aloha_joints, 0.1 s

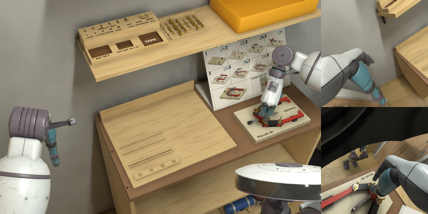R joints 139 66 -97 99 133 -94 -91, 628 -347 83, 1 1 -100, -58 81 0, 6, tips 22 39 153, 24 77 155, 9 54 93. L joints 145 80 -71 106 87 -92 26, 644 495 317, 0 0 -100, -100 0 0, 119, tips 22 14 152, 30 -130 154, 6 -130 154. Torso joints 284. Base. Camera -136 444 1195, 64 -26 -72, -40 -92 -2
[2.531, 1.392, -1.243, 1.853, 1.524, -1.607, 0.452, 1.00, 0.022, 0.014, 0.152, 0.030, -0.130, 0.154, 0.006, -0.130, 0.154, 2.418, 1.159, -1.698, 1.725, 2.317, -1.642, -1.588, 0.05, 0.022, 0.039, 0.153, 0.024, 0.077, 0.155, 0.009, 0.054, 0.093, 0.284, 0.000, 0.000, 0.000]

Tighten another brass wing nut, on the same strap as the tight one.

[2.532, 1.392, -1.242, 1.855, 1.525, -1.608, 0.454, 1.00, 0.022, 0.014, 0.152, 0.030, -0.130, 0.154, 0.006, -0.130, 0.154, 2.399, 1.132, -1.704, 1.709, 2.310, -1.688, -1.662, 0.05, 0.022, 0.039, 0.154, 0.024, 0.077, 0.154, 0.008, 0.054, 0.092, 0.284, 0.000, 0.000, 0.000]
